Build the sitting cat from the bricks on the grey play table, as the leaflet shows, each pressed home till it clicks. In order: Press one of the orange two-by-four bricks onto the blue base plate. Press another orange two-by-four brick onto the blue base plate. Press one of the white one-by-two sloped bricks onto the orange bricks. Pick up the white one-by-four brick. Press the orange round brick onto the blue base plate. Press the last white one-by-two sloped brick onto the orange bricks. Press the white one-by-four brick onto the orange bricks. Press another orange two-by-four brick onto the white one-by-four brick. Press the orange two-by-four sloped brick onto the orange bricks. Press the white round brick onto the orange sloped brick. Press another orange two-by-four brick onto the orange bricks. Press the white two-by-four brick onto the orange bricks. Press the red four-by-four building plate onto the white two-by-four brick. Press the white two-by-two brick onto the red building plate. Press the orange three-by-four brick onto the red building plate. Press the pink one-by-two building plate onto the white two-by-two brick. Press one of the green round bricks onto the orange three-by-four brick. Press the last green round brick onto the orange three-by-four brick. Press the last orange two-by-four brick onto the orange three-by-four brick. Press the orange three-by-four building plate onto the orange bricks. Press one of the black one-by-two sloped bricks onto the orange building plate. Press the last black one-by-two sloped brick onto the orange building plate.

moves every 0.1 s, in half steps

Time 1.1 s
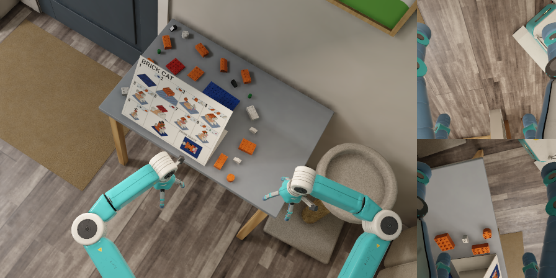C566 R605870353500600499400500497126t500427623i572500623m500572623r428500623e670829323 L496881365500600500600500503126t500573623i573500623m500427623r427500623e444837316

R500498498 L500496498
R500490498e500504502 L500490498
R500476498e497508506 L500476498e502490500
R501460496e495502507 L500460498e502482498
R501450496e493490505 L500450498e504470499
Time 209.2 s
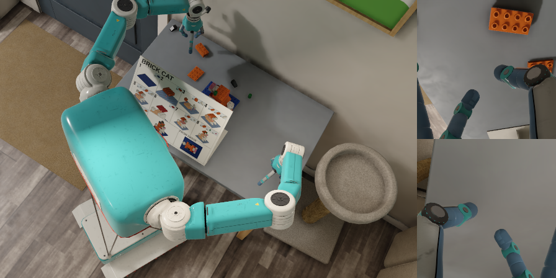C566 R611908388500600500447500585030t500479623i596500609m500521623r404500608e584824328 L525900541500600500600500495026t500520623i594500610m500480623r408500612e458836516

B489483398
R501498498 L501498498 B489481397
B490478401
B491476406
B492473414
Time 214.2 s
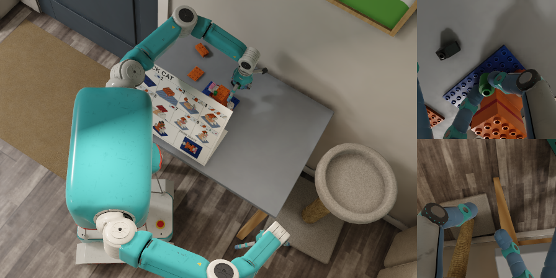C566 R591908318500600500493500600030t500479623i596500609m500521623r404500608e539824279 L572905487499600501583502444009t500511622i585500617m500489623r414500617e507835512

L395456496501506504500i494500503r501500501
L423486497499504504500
L460508499i496500502
L484512499500502502500i495500502
L496504499
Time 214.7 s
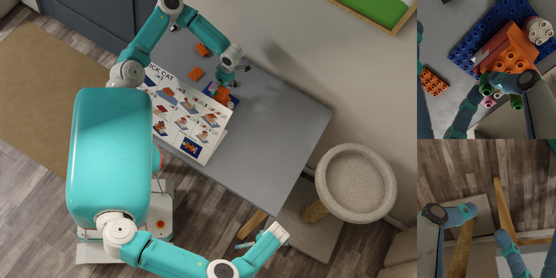C566 R591908318500600500493500600030t500479623i596500609m500521623r404500608e539824279 L555901486497600502581504442009t500511622i579500620m500489623r416500618e496829519

L498500500
hold
hold
hold
L500498498
L503500496
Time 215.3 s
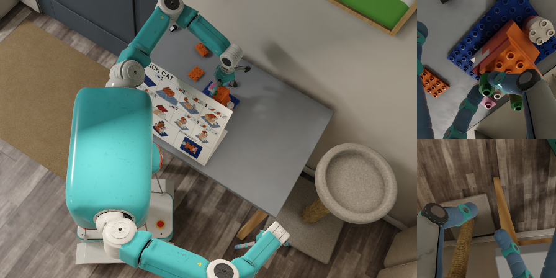C566 R591908318500600500493500600030t500479623i596500609m500521623r404500608e539824279 L555902486497600502581504441009t500511622i575500622m500489623r416500618e496829519

L502502498
L500502500
L498504500
L498506500
hold
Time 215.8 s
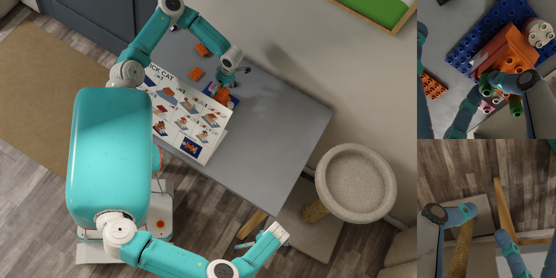C566 R591908318500600500494500600030t500479623i596500609m500521623r404500608e539824279 L556904486497600502581504441009t500511622i575500622m500489623r416500618e497830518

hold
L498504500
L498510500
L498512500
L498510500
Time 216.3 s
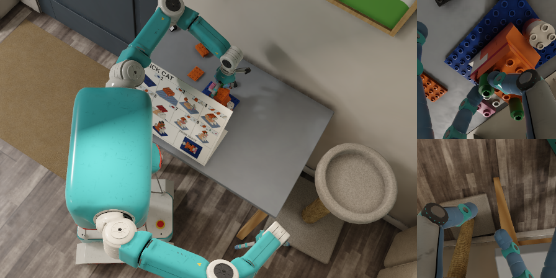C566 R591908318500600500494500600030t500479623i596500609m500521623r404500608e539824279 L556905486497600502581504441009t500511621i575500622m500489622r416500618e497831518

hold
L498510500
hold
hold
L498506502t500486492m500523485
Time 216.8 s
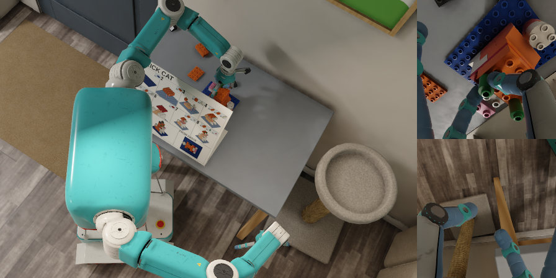C566 R591908318500600500494500600030t500479623i596500609m500521623r404500608e539824279 L556905486497600502581504441009t500510621i575500622m500489622r416500618e497831518

L498500502t500500501m500501500
Lt500501500m500499500
L498500500t500502500m500498500
L498498500t500503499m500497499
L498494502t500506500i506500497m500495500r497500498
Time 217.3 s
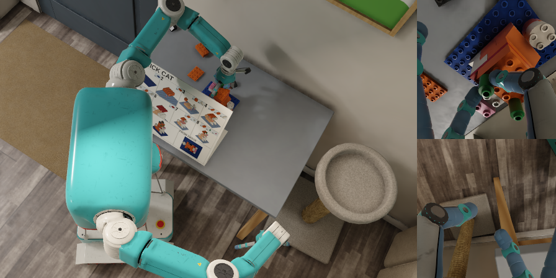C566 R591908318500600500493500600030t500479623i596500609m500521623r404500608e539824279 L556905486497600502581504441014t500513622i575500622m500486623r416500618e497831518

L498480500t500508501i511500494m500494500r493500494
L498462500t500505501i515500491
L497436508500500498500t500502501i512500493r495500496
L492420521502502498500t500505501i508500495m500495501r491500492
L479456553503508496500t500513501i506500495m500487501
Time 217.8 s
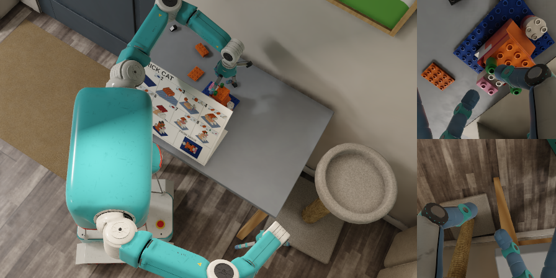C566 R591908318500600500493500600030t500479623i596500609m500521623r404500608e539824279 L556895487498600502581503441027t500520623i590500613m500480623r412500616e494825520

L467508588503514494500t500521500i505500496m500479500
L462534605505516493500t500519500m500480500
L461538609505516493500r494500495
L461540607505516493500
L463540607505516493500r497500497
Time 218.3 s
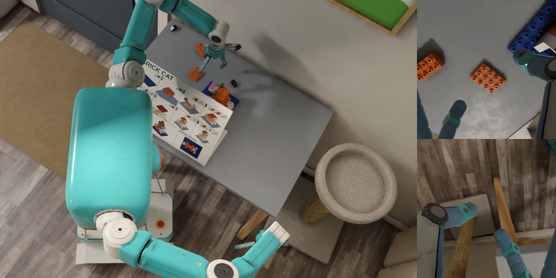C566 R591908318500600500493500600030t500479623i596500609m500521623r404500608e539824279 L546900515504600507571502430072t500543623i596500609m500458623r405500610e477820524

L461540607503516492500
L462540603503516492500r499500499
L465542596505514493500r498500498
L472544580503512492500r498500498
L482540548503508496500r497500497
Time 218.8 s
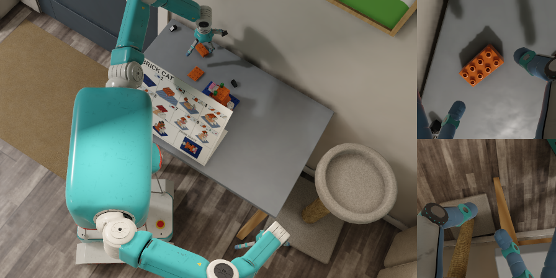C566 R591908318500600500493500600030t500479623i596500609m500521623r404500608e539824279 L537912542512599509561500421074t500544623i596500609m500457623r406500611e471820525

L491532517
L497518504i501500499
L500506502500500500500
hold
hold
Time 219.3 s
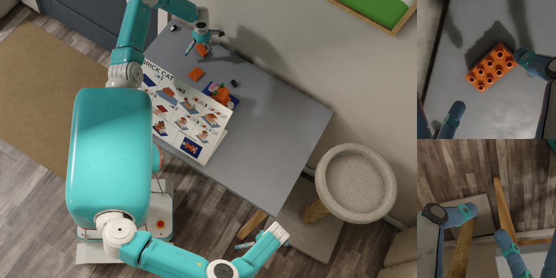C566 R591908318500600500493500600030t500479623i596500609m500521623r404500608e539824279 L536917544513599510559500419074t500544623i596500609m500457623r406500611e472822525

L500518500e510510500
L502536498t500496500i501500499m500504500r498500498e518518499
L502540498t500488500m500511500
L500534500t500491499i499500501m500513498r499500499
L500520500t500479494i496500503m500530490r501500500
